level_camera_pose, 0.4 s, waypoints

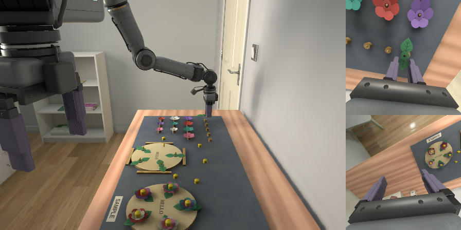R -175 157 297, 0 100 0, 30 0 96, 94. L 190 469 1194, 0 100 0, -1 0 100, 27. Base. Camera 530, 0 37 93, 100 1 0
R456539324500600500530500596094 L547617548500600500499500600027 B500500500

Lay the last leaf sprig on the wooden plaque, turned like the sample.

L526616524500600500456500590026
